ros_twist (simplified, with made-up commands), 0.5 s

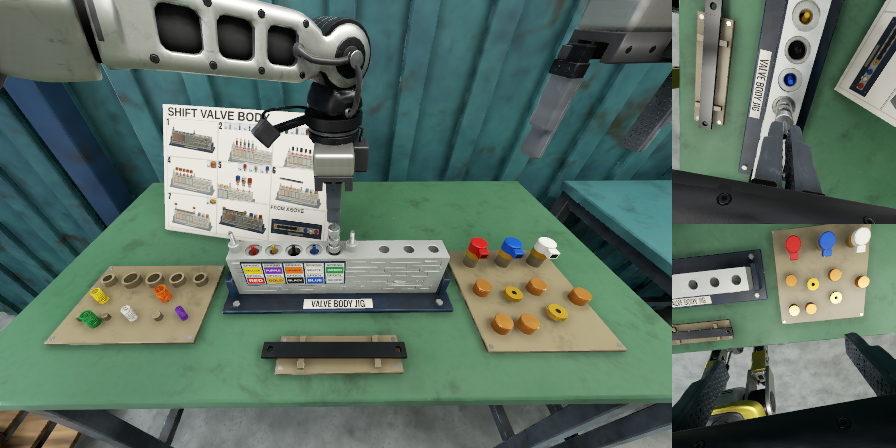R 350 -307 333, 0 0 -100, 0 -100 0, 110. L 446 -52 194, 0 0 -100, 99 -13 0, 5. Base. Head -8 40. Camera 124 -12 440, 76 -10 -64, -13 -99 0

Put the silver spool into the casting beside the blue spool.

right_twist: {linear: {x: 0.000, y: 0.000, z: 0.000}, angular: {x: 0.00, y: 0.00, z: 0.00}}
right_gripper: {position: 0.110}
left_twist: {linear: {x: 0.001, y: 0.000, z: -0.064}, angular: {x: 0.00, y: 0.00, z: 0.00}}
left_gripper: {position: 0.000}
cmd_vel: {linear: {x: 0.000, y: 0.000}, angular: {z: 0.000}}
head: {pan: 0.00, tilt: 0.00}
